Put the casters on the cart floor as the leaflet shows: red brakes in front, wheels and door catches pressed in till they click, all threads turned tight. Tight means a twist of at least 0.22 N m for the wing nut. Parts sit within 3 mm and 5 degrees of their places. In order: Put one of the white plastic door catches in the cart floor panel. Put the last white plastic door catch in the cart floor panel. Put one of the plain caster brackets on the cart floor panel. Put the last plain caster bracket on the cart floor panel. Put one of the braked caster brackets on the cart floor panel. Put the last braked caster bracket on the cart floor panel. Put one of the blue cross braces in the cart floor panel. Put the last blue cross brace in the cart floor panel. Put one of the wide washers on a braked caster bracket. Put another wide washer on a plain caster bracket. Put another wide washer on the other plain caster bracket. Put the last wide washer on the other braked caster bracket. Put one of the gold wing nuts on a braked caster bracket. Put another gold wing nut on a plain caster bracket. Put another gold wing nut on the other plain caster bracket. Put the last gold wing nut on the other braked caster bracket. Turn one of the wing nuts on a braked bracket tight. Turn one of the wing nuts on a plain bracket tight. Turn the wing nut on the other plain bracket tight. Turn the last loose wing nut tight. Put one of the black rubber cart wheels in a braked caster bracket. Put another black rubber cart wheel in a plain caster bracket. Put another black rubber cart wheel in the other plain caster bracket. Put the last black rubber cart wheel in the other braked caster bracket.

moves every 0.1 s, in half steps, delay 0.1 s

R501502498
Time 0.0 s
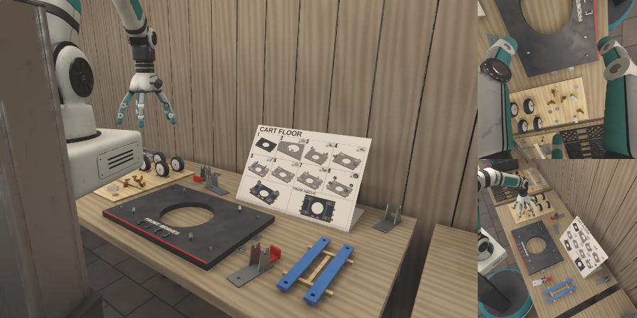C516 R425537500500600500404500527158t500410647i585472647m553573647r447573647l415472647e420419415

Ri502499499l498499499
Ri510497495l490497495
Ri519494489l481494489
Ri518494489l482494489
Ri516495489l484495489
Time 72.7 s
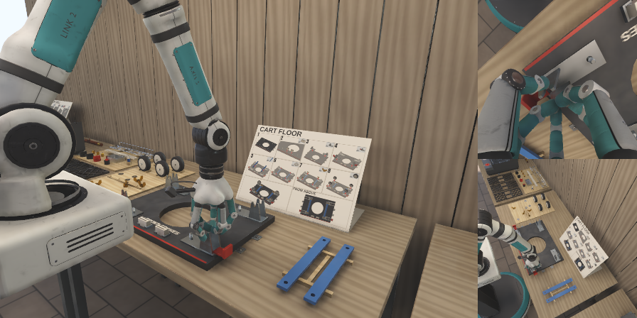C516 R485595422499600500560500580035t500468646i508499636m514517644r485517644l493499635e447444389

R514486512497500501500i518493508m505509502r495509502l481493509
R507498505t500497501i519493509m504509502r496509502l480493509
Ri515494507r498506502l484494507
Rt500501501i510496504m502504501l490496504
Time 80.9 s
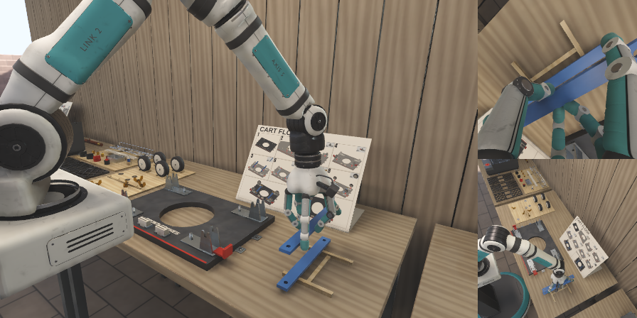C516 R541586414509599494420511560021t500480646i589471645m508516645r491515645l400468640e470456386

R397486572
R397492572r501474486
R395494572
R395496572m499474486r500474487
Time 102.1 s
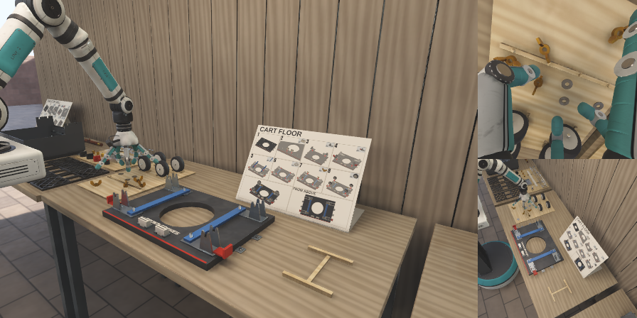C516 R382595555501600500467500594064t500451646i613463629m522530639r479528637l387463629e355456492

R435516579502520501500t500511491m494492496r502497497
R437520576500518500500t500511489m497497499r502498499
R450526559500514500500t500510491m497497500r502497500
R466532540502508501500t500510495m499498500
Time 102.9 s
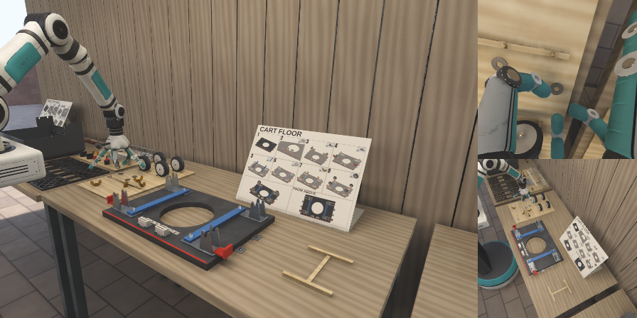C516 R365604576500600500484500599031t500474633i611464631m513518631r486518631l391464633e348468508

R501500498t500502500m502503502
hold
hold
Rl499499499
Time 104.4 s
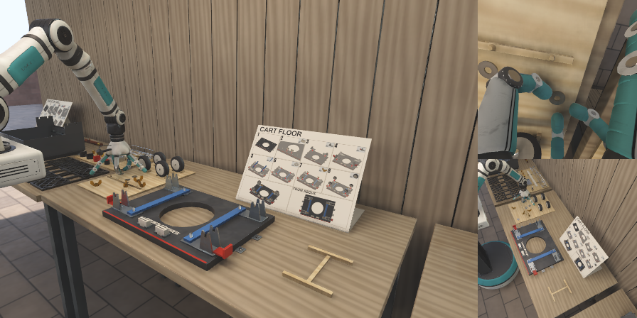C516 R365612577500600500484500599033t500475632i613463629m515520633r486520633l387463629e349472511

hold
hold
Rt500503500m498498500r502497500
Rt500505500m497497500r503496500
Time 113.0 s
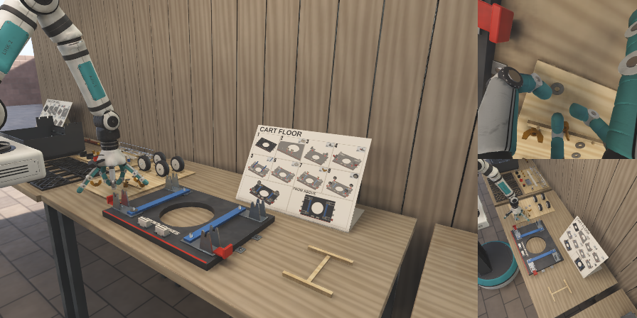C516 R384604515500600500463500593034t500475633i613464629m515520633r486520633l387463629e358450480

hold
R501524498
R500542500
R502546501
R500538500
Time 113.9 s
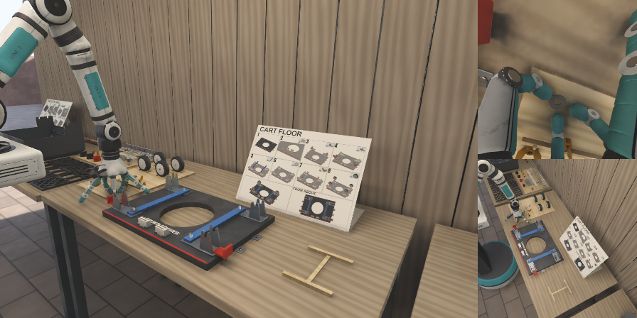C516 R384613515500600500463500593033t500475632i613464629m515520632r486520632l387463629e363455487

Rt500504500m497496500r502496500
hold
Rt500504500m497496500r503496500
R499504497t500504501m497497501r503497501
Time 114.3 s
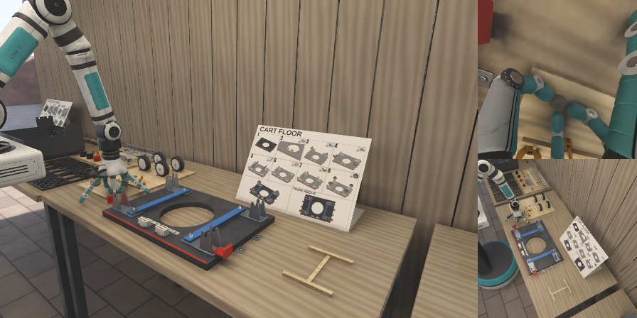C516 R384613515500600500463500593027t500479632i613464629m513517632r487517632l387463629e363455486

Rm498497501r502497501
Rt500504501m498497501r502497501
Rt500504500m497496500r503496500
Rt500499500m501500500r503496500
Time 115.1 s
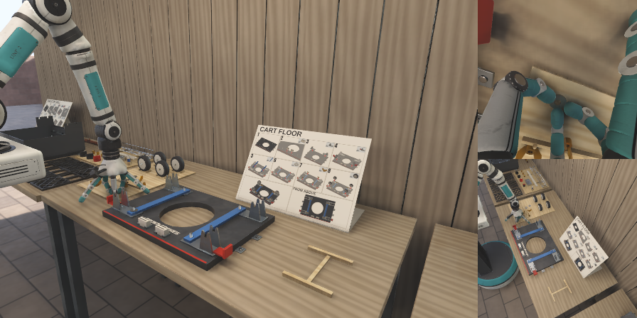C516 R384613515500600500463500593018t500482632i612464630m510514633r491512632l387463629e363455486

Ri494502505l506502505
Ri494502505l506502505
Ri494502505l506502505
Ri494502504l506502504
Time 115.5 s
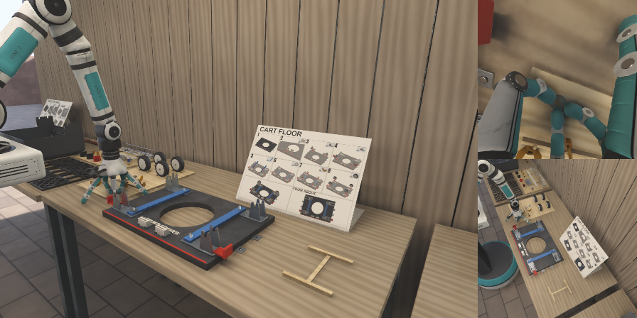C516 R384613515500600500463500593018t500483632i605466636m510514632r491513632l395466636e363455486

R499502497i494502504
R499486497
R501462498i495501503l504501502
R512426498500496500500l505502503
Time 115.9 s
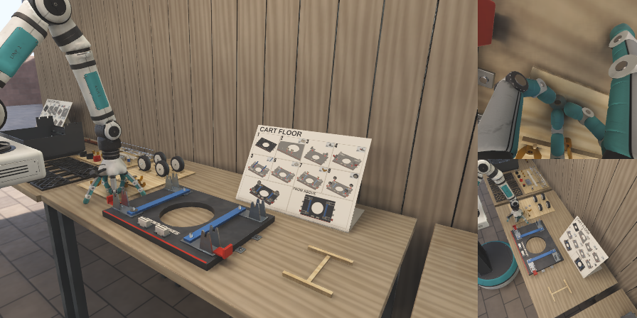C516 R384612515500600500463500593018t500483633i598468641m510514633r491513632l401468640e363454485

R529400499500490500500m499496498l505502503
R559400498500484500500i498501501
R587416499500478500500r501498499
R613442499497472501500
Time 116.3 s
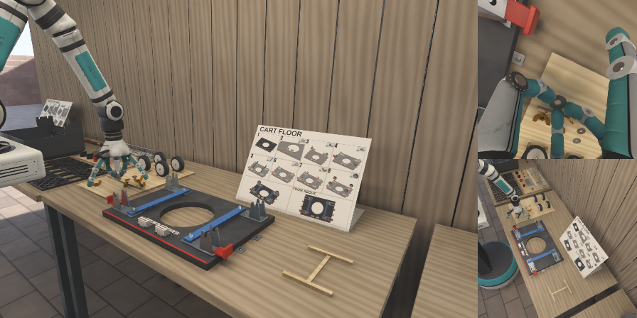C516 R390593515500600501457500590018t500483633i595469643m510514633r491513632l406470643e355445472

R626468498498470499500
R633488496500468500500
R633500496500468500500
R633512498499470497500
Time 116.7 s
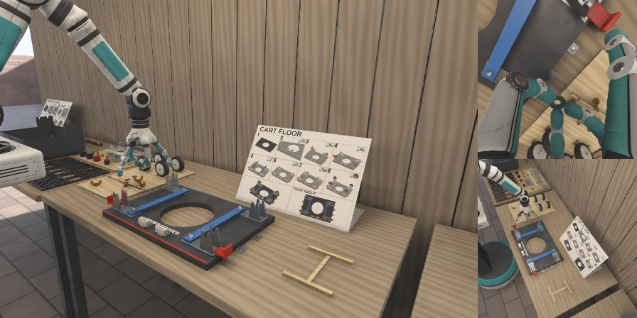C516 R417584515499600500438499578017t500483633i594470643m510514633r490513632l406470643e364447470

R628524498499472497500
R609546497501476498500
R583564497501482498500
R546560497501490498500
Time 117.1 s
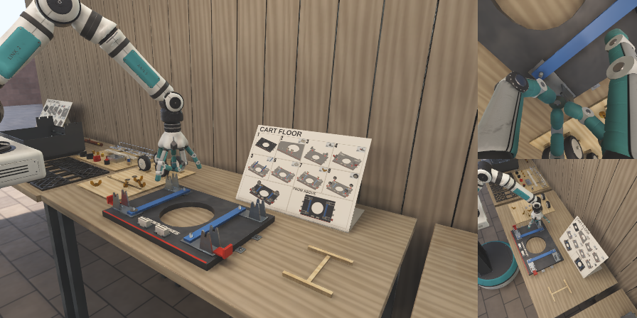C516 R444589514499600500423499563017t500483633i594470643m510514633r490513632l406470643e381459473

R515544500
R500522500
hold
R498502499
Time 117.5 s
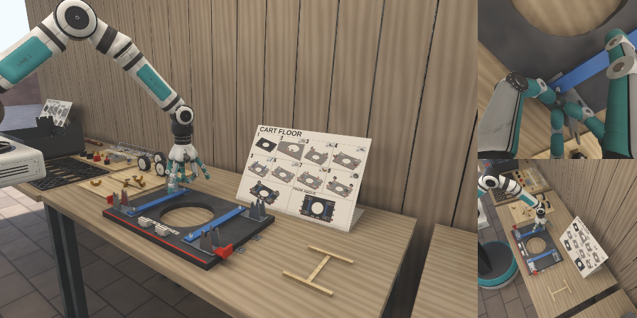C516 R450598514499600500420499560017t500483633i594470643m510514633r490513633l406470643e387466476

hold
R498504499
R498512499
R498522499
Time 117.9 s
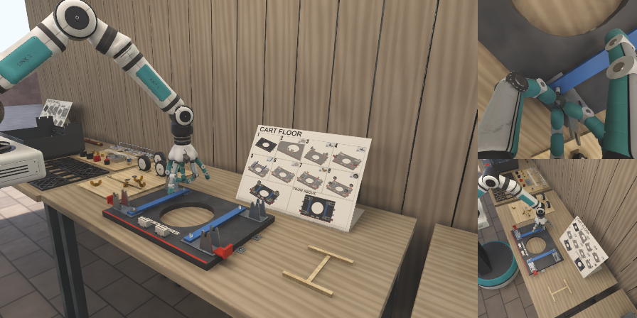C516 R450599514500600500420500560017t500483633i594470643m510514633r490513633l406470643e387466476

R498528499m497498498r503499498
R498528499
R498526499
R498524499
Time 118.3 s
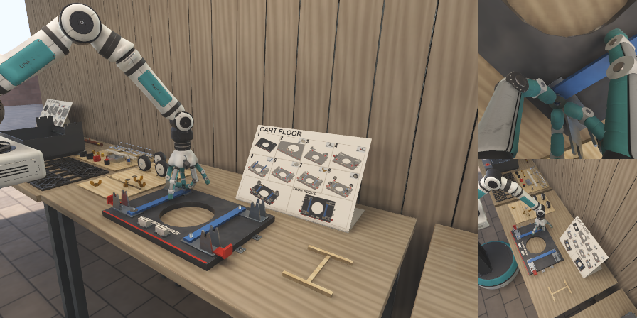C516 R450604514500600500420500560017t500483633i594470643m510514633r490513633l406470643e389468477

R498516499
hold
hold
R501500498t500503498m499498499r501498499
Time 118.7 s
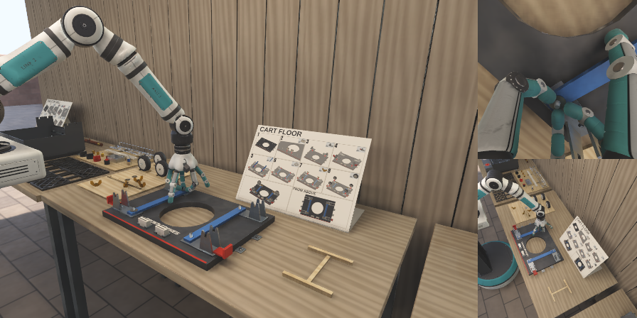C516 R450607514500600500420500560017t500483633i594470643m510514633r491514632l406470643e390470478

R501498498t500501500m499499500r500499500
R500496500t500499500m500501500r500501500
R498494499m501501500
R498482499t500498500r499501500
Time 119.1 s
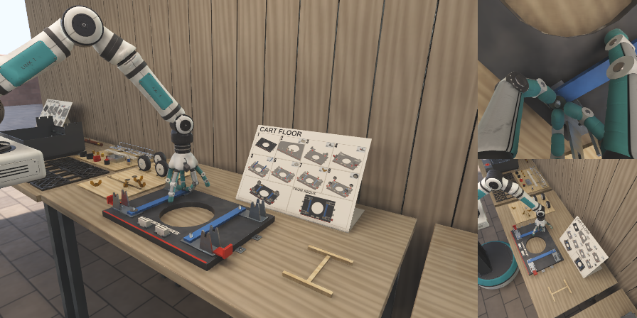C516 R450606514500600500420500560018t500483633i594470643m510514633r491514633l406470643e390470478

R498466499t500497500i506498496m502503500r497503500l494498496
R488438508t500494500i512496492m504505500r495505500l488496492
R473418519499500502500t500494500i513496491m504505500r495505500l487496491
R449420540499502502500i513496491r497504500l489496492
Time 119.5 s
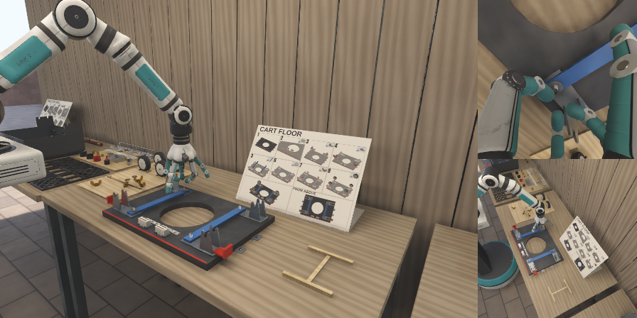C516 R448596516500600501420500560027t500478633i601467638m512518633r488517632l399467638e387465476

R426438558i509497493l492497493
R410462571500502500500l494498495
R404480575500504500500
R404494577500504500500i501500499
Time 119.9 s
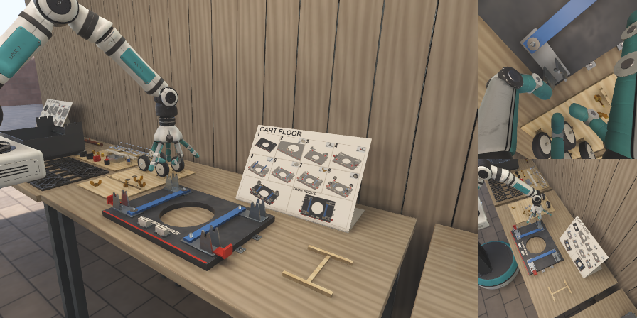C516 R432584529500600500421500561033t500475633i612464630m514520633r486520633l389464630e374456477

R404498577500504500500
R402502577499504502500
R402502577501504503500i502499498
R404508577502504501500
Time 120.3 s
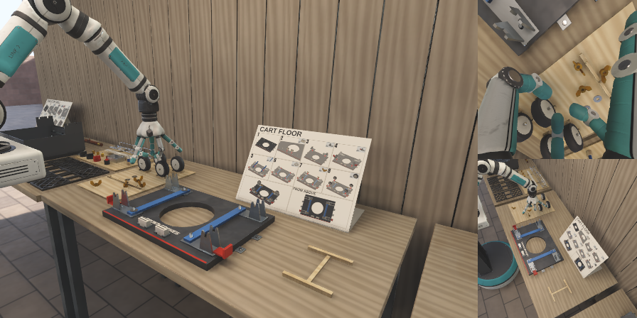C516 R410583546500600499423501564034t500475633i611464631m514520633r486520633l388464629e364454484

R404516575502504501500
R410536571502504501500i501500499
R420556564
R443576544502502501500
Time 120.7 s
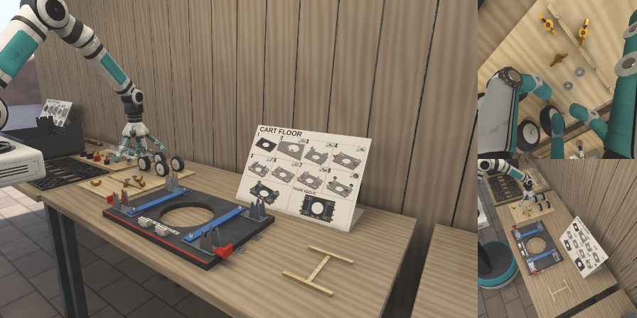C516 R390588563501600500425501566034t500475633i613463629m514520633r486520633l388464629e357457493

R469582524
R488564508
R498538499
R503516497
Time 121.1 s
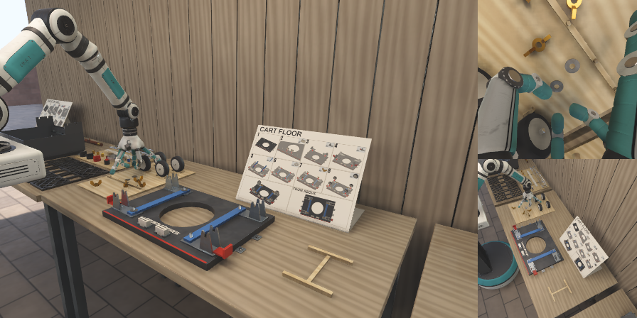C516 R384603568500600500426500567034t500475633i613464629m514520633r486520633l388464629e356466503

R502506496
hold
R501500498500500500500
hold
R501504498
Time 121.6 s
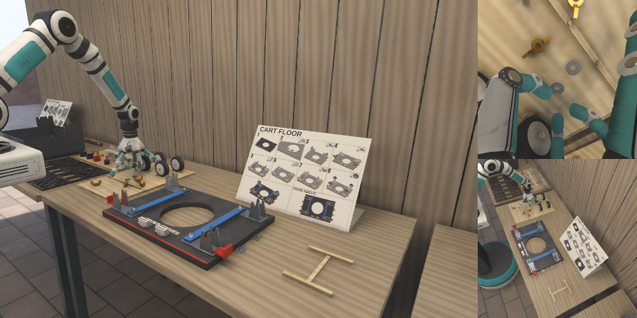C516 R384604568500600500426500567034t500475633i613464629m514520633r486520633l388464629e357467504

R501522498
R500538500
R500544500
R499538497
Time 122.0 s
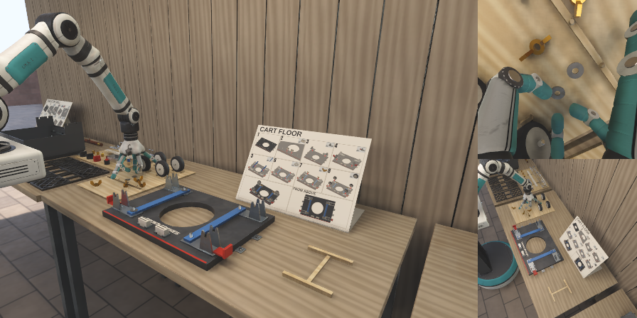C516 R384609568500600500426500567034t500475633i613464629m514520633r486520633l388464629e358470506

R499522497
R501506498
hold
hold
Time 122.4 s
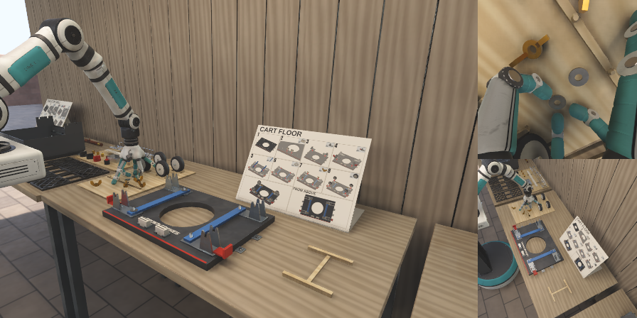C516 R384613568500600500426500567033t500475632i613464629m515520632r486520632l388464629e359472508

Rt500503500m498498500r501497500
Rt500505500m497496500r502496500
hold
Rt500504500m498496500r503496500
Rt500504501m498496501
Rt500504501m498497501r503497501
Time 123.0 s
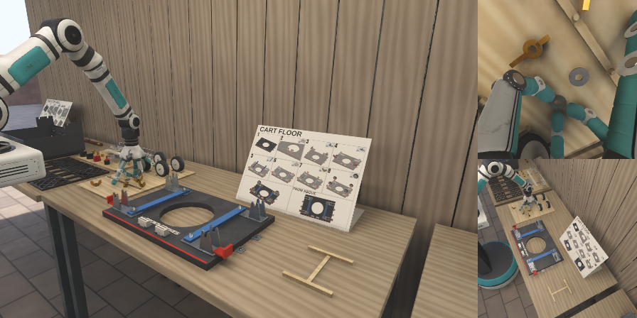C516 R384613568500600500426500567024t500481632i613464629m512516632r488516632l388464629e359472508

Rt500504501m497497501r503497501
Rt500505500m497496500r503496500
Rt500501499i499500500m499499499r500499499
Rt500503497i496501503m498498497r502498497l503501503
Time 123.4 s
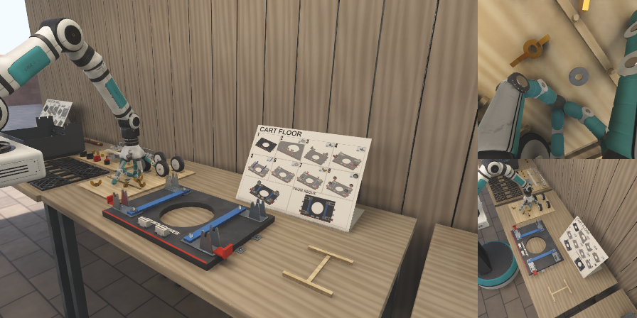C516 R384613568500600500426500567017t500484633i613464629m510513633r490514634l388464629e359472508

Ri494502505r502497496l506502505
Ri494502505r502497498l506502505
Ri494502505l506502505
Ri494502505l506502505
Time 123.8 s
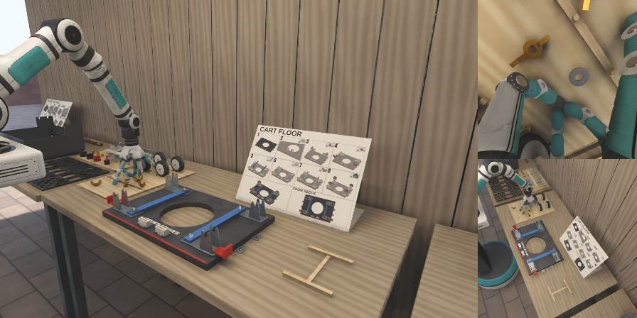C516 R384613568500600500426500567018t500484632i608465633m510514632r490514632l392465633e359472508

hold
R499498497i494502505l506502505
R499486497
R501462498i494502504
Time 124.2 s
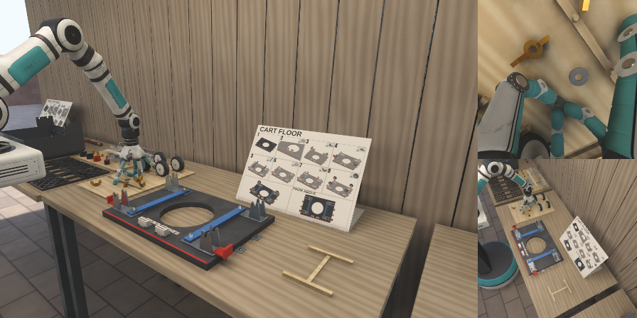C516 R384613568500600500426500567017t500484633i606466635m510514632r490514633l394466636e359472508

R501430498i494502504l502500501
R509406489500502500500i494502504
R527396476499504502500i494502504
R554412457499508502500
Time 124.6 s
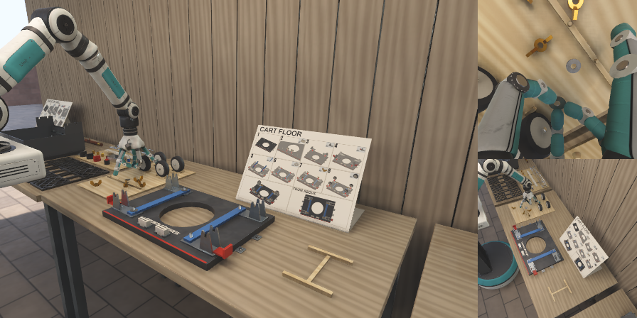C516 R385599567501600500426500567017t500484633i598468640m510514632r490514633l401468640e356464501

R578442437500510500500
R594470424500512500500
R600486420498514499500
R602496421498514499500
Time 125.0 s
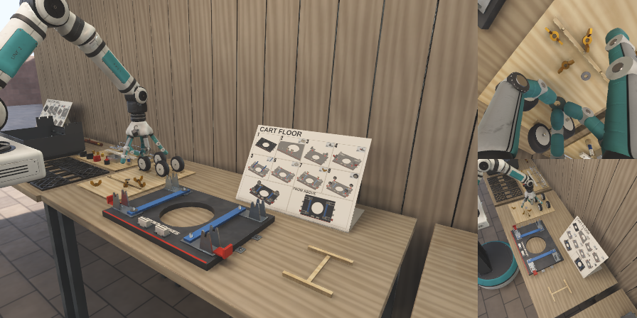C516 R400585555500600501431499572017t500484633i595470643m510514632r490514633l403468642e360456489

R602500419498514499500
R602502419500516500500
R602502421500516500500
R602502421499516497500
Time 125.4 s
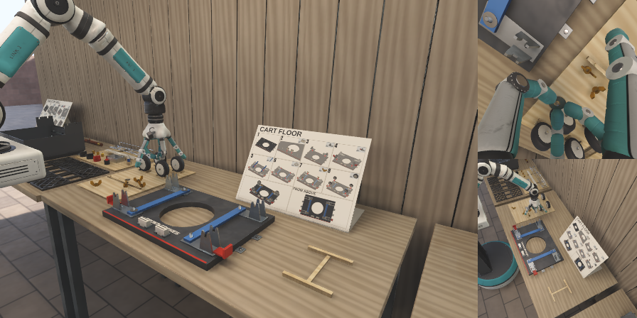C516 R423584537499600500440499580017t500484633i594470643m510514632r490514633l403468642e369455481

R600502420499516497500
R600502420498516499500
R600502420498516499500
R600500420501516498500
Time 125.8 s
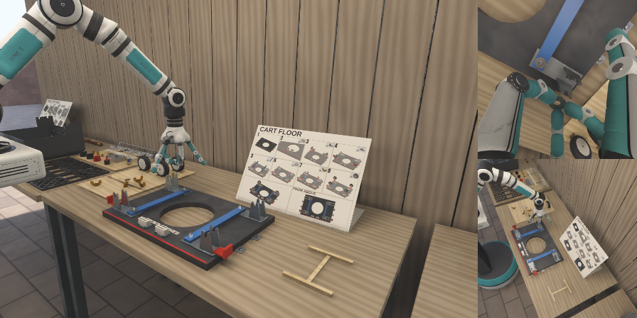C516 R445584520499600500450500587017t500484633i594470643m510514632r490514633l403468642e379458475

R602500421501518498500
R600502420498516499500
R600502420498514499500
R600502420501514498500
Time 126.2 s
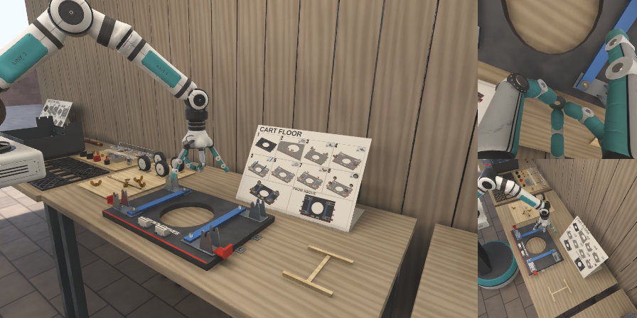C516 R467584503499600500461500592017t500484633i594470643m510514632r490514633l403468642e390465468

R600506420501514498500
R599516422498514499500
R596530425498514499500r503497497
R578546437501510498500
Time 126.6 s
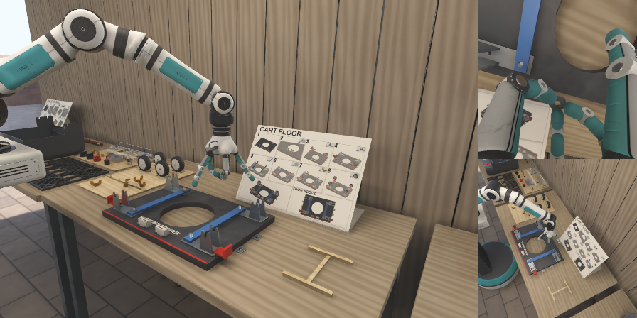C516 R490585485499600500471500596017t500484633i594470643m510514632r490514633l403468642e403477461

R552558458501506498500
R525554480499504497500
R507538494
R501518498
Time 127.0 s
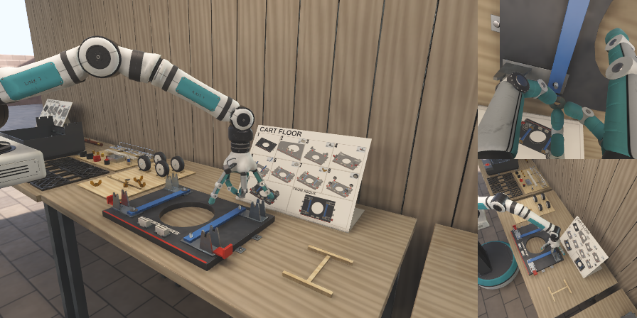C516 R502596475499600500477500597017t500484633i594470643m510514632r490514633l403468642e412492458

R498508499
hold
hold
hold
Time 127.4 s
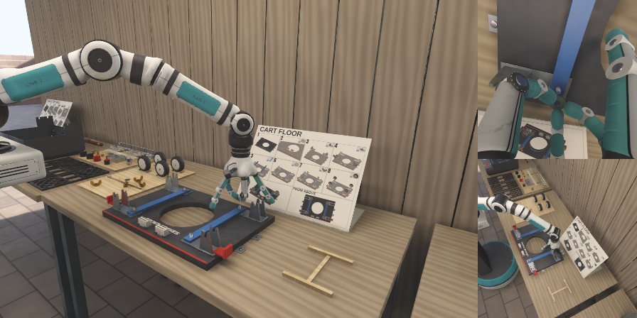C516 R502599475500600500477500597017t500484633i594470643m510514632r490514633l403468642e412493458

hold
R497500501
hold
hold
R498500499
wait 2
R497512497500500496500
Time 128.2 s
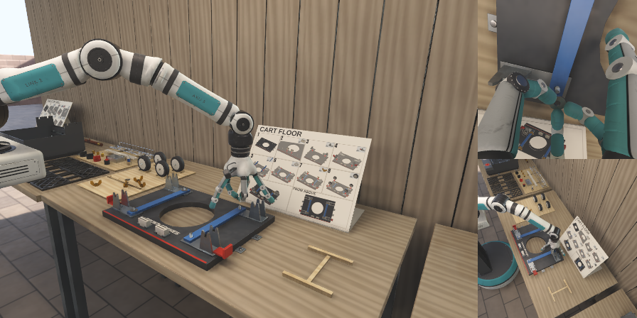C516 R502598475500600500477500597017t500484633i594470643m510514632r490514633l403468642e412492458

R495522496500500494500
R496526498500500494500
R498526499
R498526499
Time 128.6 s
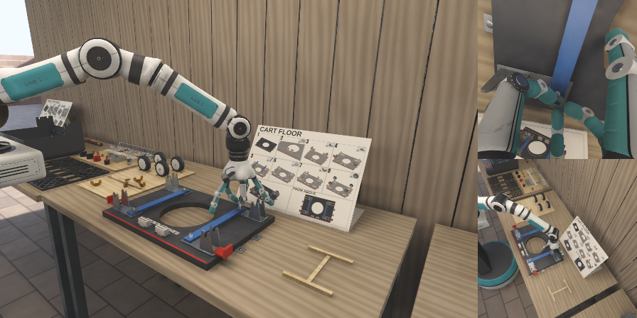C516 R502602475503600500477501597017t500484633i594470643m510514632r490514633l403468642e412492458

R498524499
R498514499
hold
hold
